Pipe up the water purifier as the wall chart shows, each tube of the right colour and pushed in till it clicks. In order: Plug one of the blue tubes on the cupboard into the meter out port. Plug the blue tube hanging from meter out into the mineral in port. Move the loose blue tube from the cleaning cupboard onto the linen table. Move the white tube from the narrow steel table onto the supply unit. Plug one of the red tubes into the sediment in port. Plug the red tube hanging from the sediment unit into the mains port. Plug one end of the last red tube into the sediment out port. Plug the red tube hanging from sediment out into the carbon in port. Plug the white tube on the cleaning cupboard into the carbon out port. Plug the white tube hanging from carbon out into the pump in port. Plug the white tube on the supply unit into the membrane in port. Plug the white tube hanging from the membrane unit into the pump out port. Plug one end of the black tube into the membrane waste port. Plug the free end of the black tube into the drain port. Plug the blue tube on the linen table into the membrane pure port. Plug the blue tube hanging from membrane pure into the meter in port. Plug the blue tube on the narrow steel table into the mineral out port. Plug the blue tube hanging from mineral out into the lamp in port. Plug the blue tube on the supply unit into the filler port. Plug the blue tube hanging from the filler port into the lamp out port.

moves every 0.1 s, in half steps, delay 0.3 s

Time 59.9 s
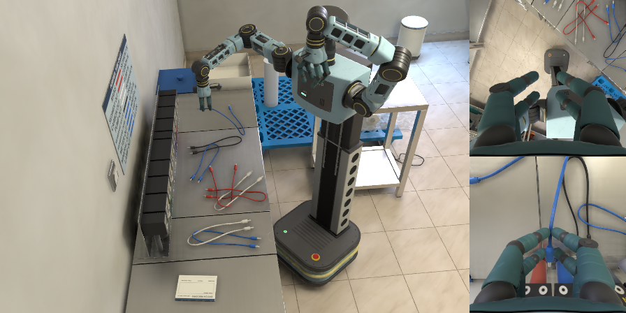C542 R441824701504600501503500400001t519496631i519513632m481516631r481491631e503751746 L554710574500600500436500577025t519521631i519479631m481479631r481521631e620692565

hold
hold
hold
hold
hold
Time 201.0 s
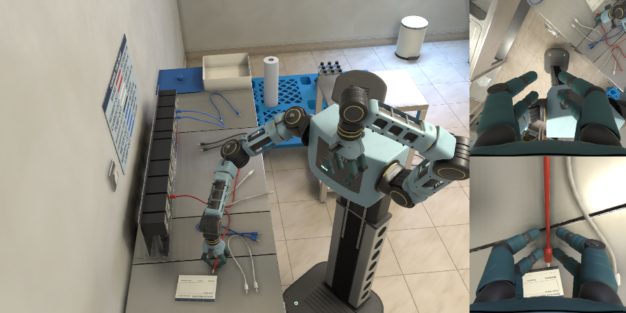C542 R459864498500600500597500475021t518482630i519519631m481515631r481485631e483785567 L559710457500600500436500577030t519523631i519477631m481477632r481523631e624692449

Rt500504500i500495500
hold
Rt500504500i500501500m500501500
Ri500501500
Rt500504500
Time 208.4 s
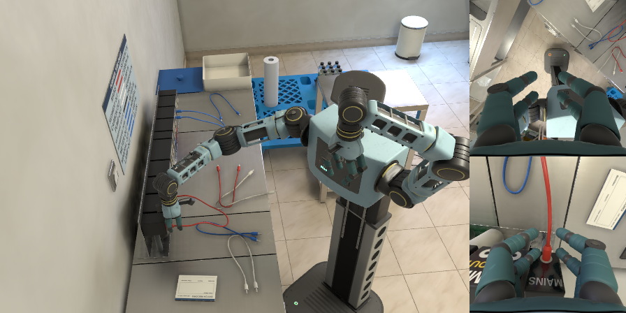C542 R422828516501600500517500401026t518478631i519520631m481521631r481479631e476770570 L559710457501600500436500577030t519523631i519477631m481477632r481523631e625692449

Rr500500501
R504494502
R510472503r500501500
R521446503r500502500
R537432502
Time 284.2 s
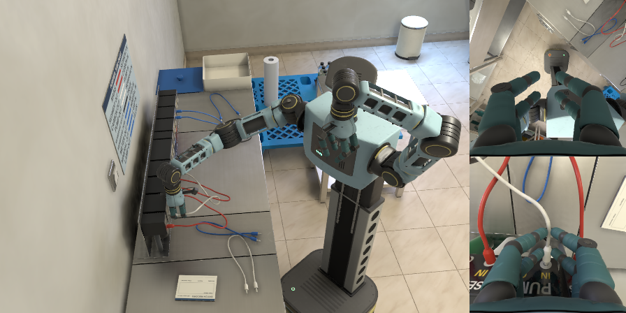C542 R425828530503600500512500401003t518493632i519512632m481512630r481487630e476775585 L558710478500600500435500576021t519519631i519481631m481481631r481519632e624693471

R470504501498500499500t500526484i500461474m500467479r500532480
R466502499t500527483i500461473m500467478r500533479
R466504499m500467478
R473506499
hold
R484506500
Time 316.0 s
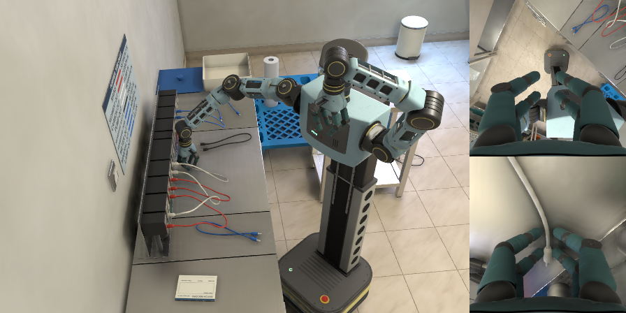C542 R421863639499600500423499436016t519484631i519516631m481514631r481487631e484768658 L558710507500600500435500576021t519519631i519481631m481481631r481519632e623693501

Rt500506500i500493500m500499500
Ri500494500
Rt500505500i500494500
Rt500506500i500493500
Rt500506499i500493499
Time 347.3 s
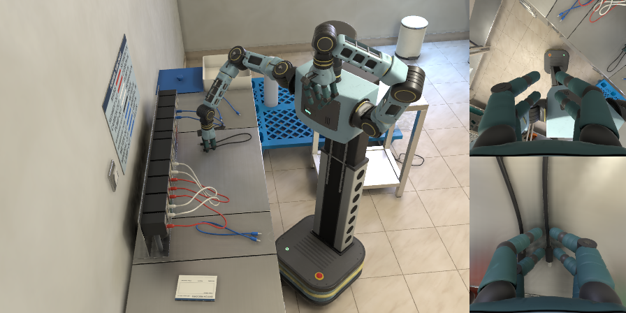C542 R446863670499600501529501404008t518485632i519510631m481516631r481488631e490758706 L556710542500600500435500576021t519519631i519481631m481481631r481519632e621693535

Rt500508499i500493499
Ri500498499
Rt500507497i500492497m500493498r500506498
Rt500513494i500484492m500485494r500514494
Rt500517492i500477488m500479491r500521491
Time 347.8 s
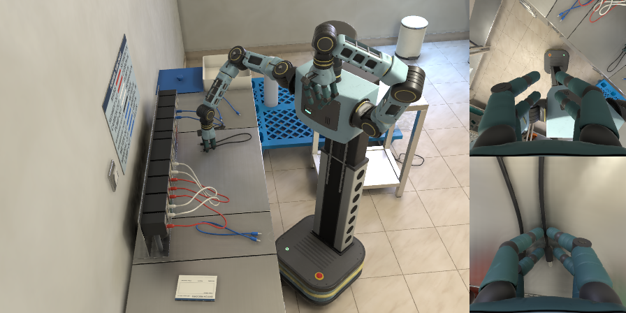C542 R446863670500600501529501404003t518487633i519506632m481516632r481487631e490758706 L556710542500600500435500576021t519519631i519481631m481481631r481519632e621693535

Ri500477487m500480491r500521490
hold
hold
R504472497
R507432492
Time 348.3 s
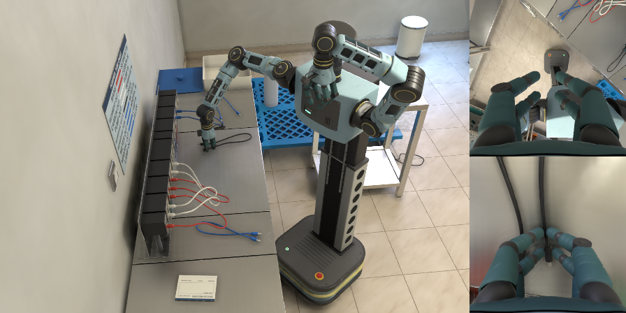C542 R446863670500600501529501404002t518487632i519506632m481513631r481488631e490758706 L556710542500600500435500576021t519519631i519481631m481481631r481519632e621693535

R515386485497498501500
R529362480498496499500
R540350474500492500500e553464541
R542348473500492500500e553474536
R539348471499490502500e552480534
R534348471497490505500e548486529
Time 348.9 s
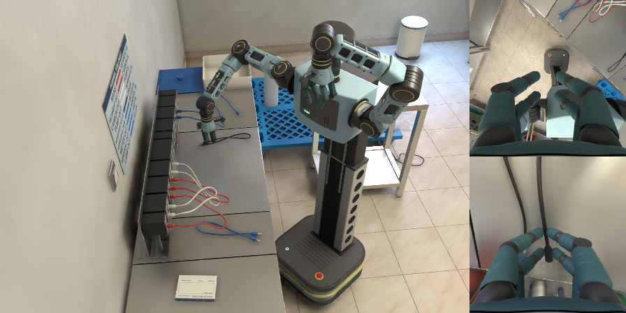C542 R448847668499600500530500405002t518487632i519506632m481513631r481488631e497752711 L555710543501600500435500576021t519519631i519481631m481481631r481519632e621693535

R528348470492490518500
R522348469485492531500
R520348468481492538500
R518348467479490541500
R514348467479490541500e538516514
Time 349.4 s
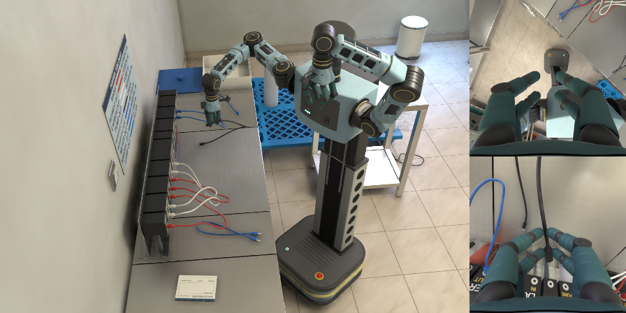C542 R455813661494600498537500407002t518487632i519506632m481513631r481488631e509747719 L555710542501600500435500576021t519519631i519481631m481481631r481519632e621693535

R511348467479490541500e524524511
R509348466477492542500
R511348467477492542500
R512350466477496542500
R513350464477498542500
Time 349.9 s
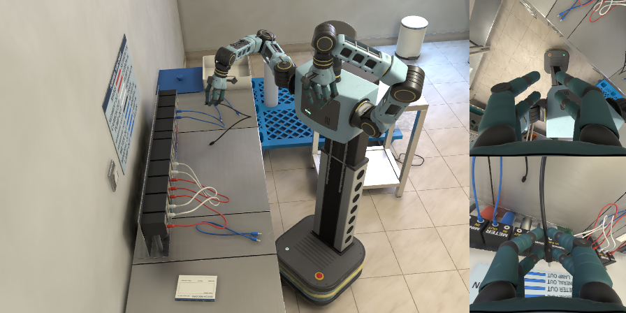C542 R457779653464591482543500410002t518487632i519506632m481513631r481488631e520748723 L555710542500600500435500576021t519519631i519481631m481481631r481519632e621693535

R512350458479498539500
R510352457481498531500e406490455
R508370461487500520500
R505396466
R504436477
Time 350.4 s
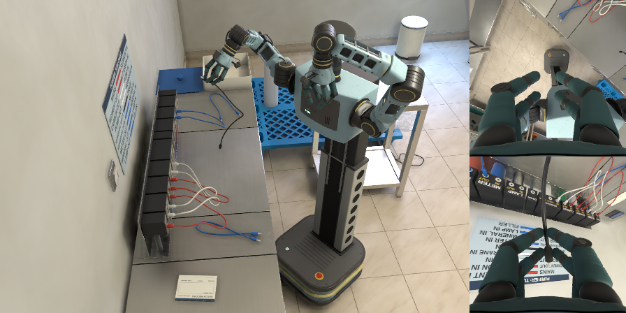C542 R458745645438571467546500411002t518487632i519506632m481513631r481488631e514749721 L555710542500600500435500576021t519519631i519481631m481481631r481519632e621693535

R504468489
hold
hold
hold
hold
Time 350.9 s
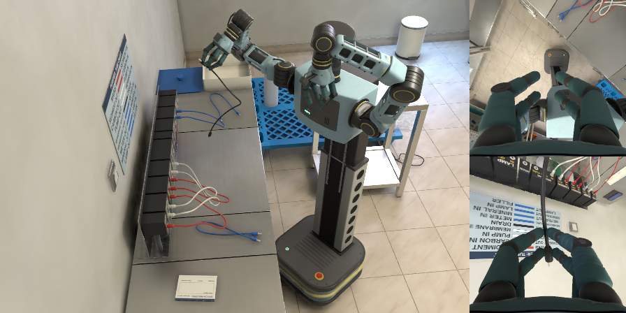C542 R458725638432564464546499411002t518487632i519506632m481513631r481488631e493747708 L555710542500600500435500576021t519519631i519481631m481481631r481519632e621693535

hold
hold
hold
hold
hold
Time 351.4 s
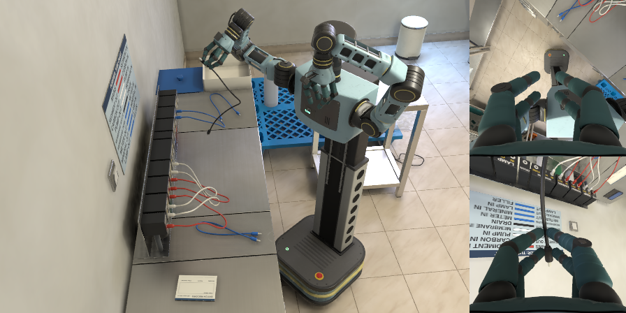C542 R458724638432564464546499411002t518487632i519506632m481513631r481488631e493747708 L555710542500600500435500576021t519519631i519481631m481481631r481519632e621693535

R504528500502508496500
R503560495505520491500
R502596492509532480500
R503618490511540467500
R503632490511544460500
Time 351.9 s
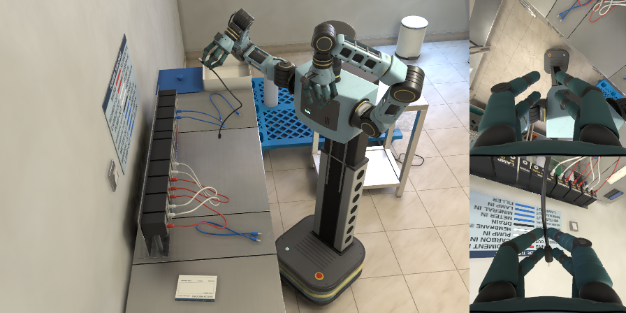C542 R458726638432564465545499411002t518487632i519505632m481513631r481488631e494747708 L555710542500600500435500576021t519519631i519481631m481481631r481519632e621693535

R502636492510544457500
R503636495508540456500
R504636497505532457500
R503634499505520457500
R504636502504512456500
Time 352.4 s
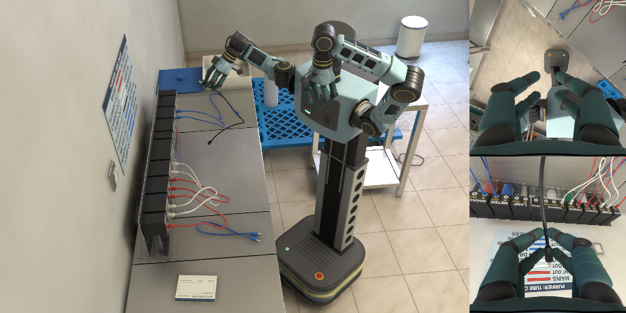C542 R458752637442581489517498401002t518487632i519505632m481513631r481488631e493748708 L555710542500600500435500576021t519519631i519481631m481481631r481519632e621693535

R502636501502506455500i500478488
R502636501501504457500
R499636497501504457500
R493634492501504457500
R476624473501504466500
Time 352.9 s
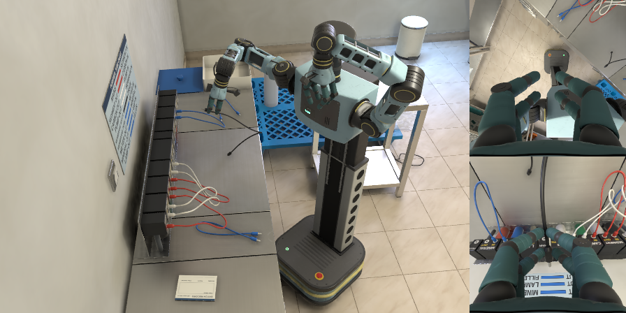C542 R458784637472596500499499400002t518487632i519505632m481513631r481488631e493749708 L555710542500600500435500576021t519519631i519481631m481481631r481519632e621693535

R458612452500502475500
R437590433e441560417
R420572421e443556405
R402550421
R394536428
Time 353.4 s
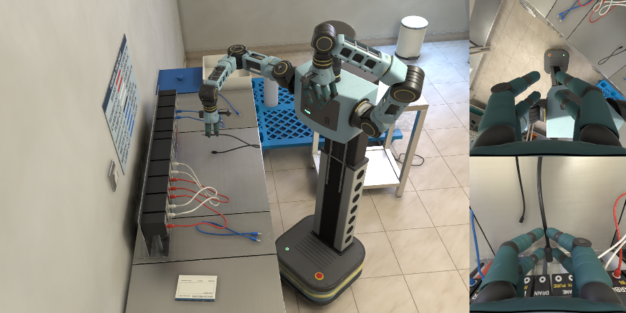C542 R455814633502600501496501400001t518487632i519505632m481513631r481488631e486756701 L555710542500600500435500576021t519519631i519481631m481481631r481519632e621693535

R399524451
R415518471
R448510487
R475502495
hold
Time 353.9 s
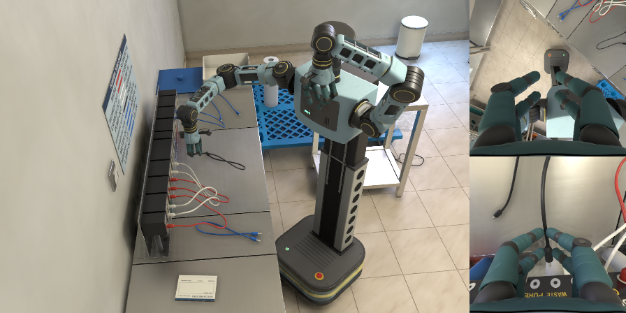C542 R433827618505600501495501400001t518487632i519505632m481513631r481488631e475767680 L555710542500600500435500576021t519519631i519481631m481481631r481519632e621693535

R501494498
hold
hold
hold
hold
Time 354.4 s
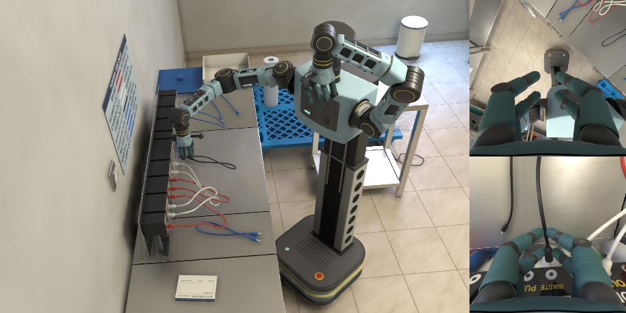C542 R426829617503600500496501400001t518487632i519505632m481513631r481488631e474768675 L555710542500600500435500576021t519519631i519481631m481481631r481519632e621693535

hold
hold
hold
R489496499501500498500t501520491i500475485m500477489r500524488
R476494498499502497500t501527485i500465475m500467480r500534479
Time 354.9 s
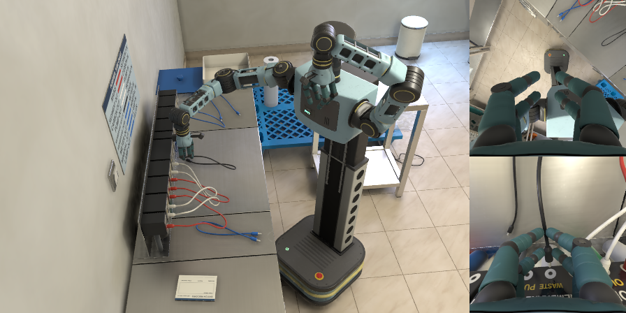C542 R426828616503600500496500400001t518487632i519505632m481513631r481488631e474768675 L555710542500600500435500576021t519519631i519481631m481481631r481519632e621693535

R473494499t501528484i500464473m500465478r500535477
R478496499i500464472m500465477r500535476
R482496499
R483496498t500529483
R482498499
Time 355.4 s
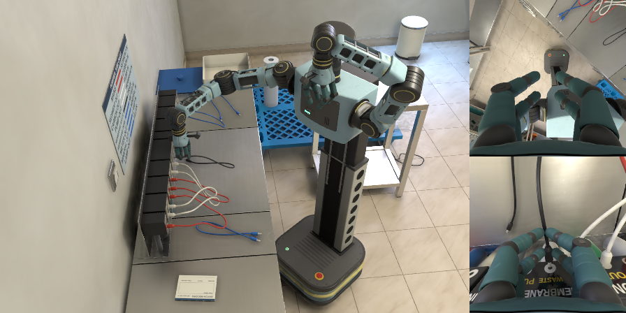C542 R422828616505600500495500400001t518487632i519504631m481513631r481489631e473769671 L555710542500600500435500576021t519519631i519481631m481481631r481519632e621693535

R479498500
R478500499
R475500500
R478500499
R484500500
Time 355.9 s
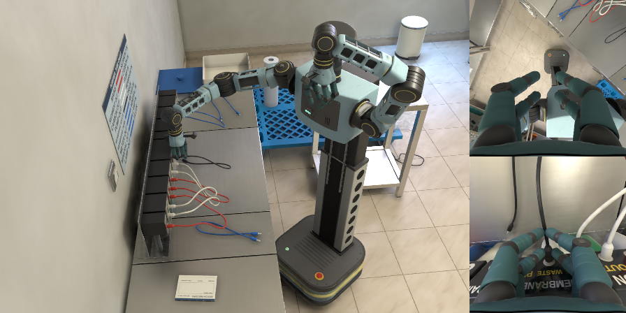C542 R419828616505600500495500400001t518488632i519504631m481513631r481489631e473769667 L556710542500600500435500576021t519519631i519481631m481481631r481519632e621693535

R491500500
R497500501
R499500502
hold
hold
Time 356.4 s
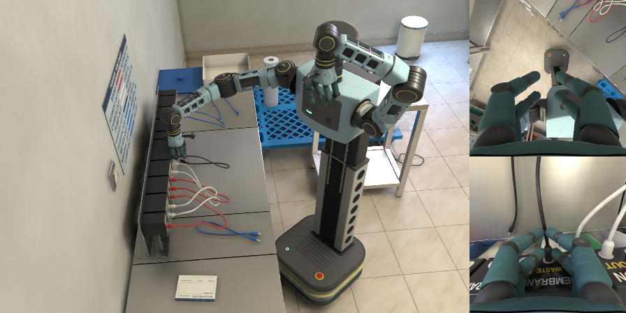C542 R418827616505600500495501400001t518488632i519504631m481513631r481489631e472769665 L557710542500600500435500576021t519519631i519481631m481481631r481519632e621693535

hold
hold
Rt501528484i500465473m500466478
Rt501520489i500475483m500474486r500526485
Rt500504496i500497495m500492496r500507495
Rt500493499i500514500m500506500r500492500
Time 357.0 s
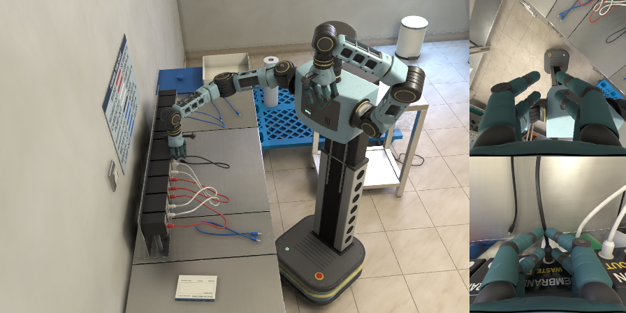C542 R418828616505600500495500400001t518488632i519504631m481513631r481489631e472769666 L556710542500600500435500576021t519519631i519481631m481481631r481519632e621693535

R497500501t500491499i500517500m500509500r500490500
Rt500490501i500518501m500509501r500490501
Rt500496500i500509500m500508500r500494500
Ri500503500m500506500r500498500
Rm500505500
hold
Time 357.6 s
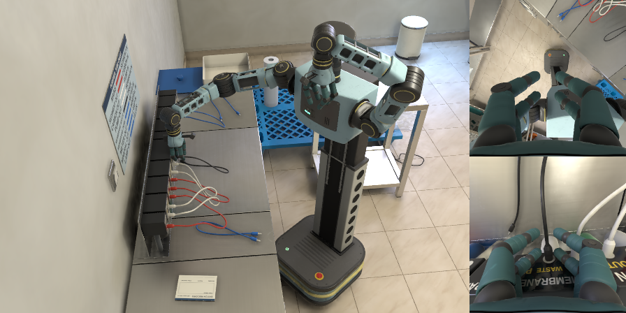C542 R417828616504600500495500400023t518479631i519518631m481519631r481481631e472769667 L555710542500600500435500576021t519519631i519481631m481481631r481519632e621693535

Rm500502501
Rm500501501
R503492499m500500501
R512470500m500499500
R525444505500504500500
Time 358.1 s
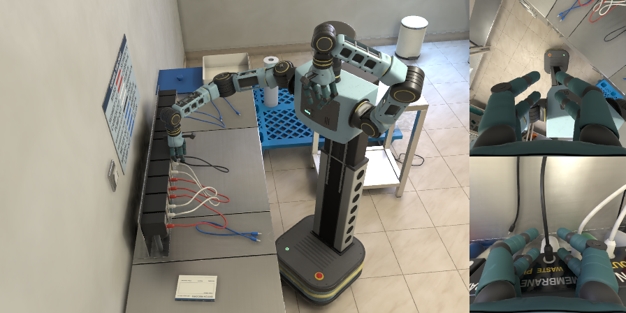C542 R417828616504600500495500400027t518479631i519522631m481524631r481478631e472769667 L555710542500600500435500576021t519519631i519481631m481481631r481519632e621693535

R544438531499522502500m500498500
R556450563500542504500
R553482602499560506500
R539516620499566506500m500498499
R524564600500558504500
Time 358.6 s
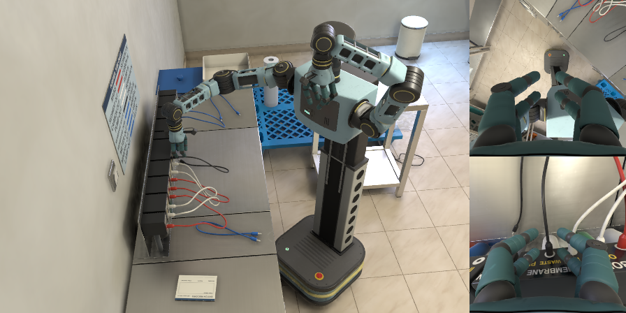C542 R420821617503600499491500400026t518479631i519522631m481523631r481478631e473766672 L555710542500600500435500576021t519519631i519481631m481481631r481519632e621693535

R514602565501546503500
R507630529502528501500e505520503
R501638510e496530482
R489634508
R471620516
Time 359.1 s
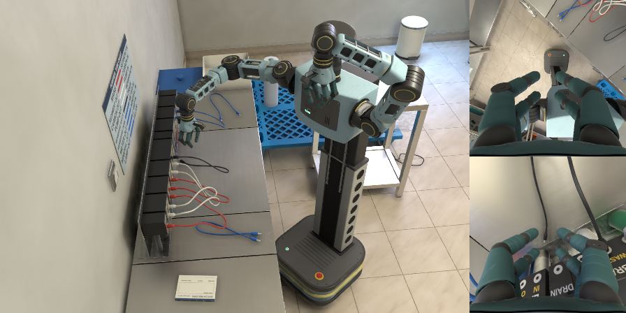C542 R428827638498600499450498413026t518479631i519522631m481521631r481478631e481763693 L556710543500600500435500576021t519519631i519481631m481481631r481519632e621693535

R450578525
R439536528
R454508520
hold
hold
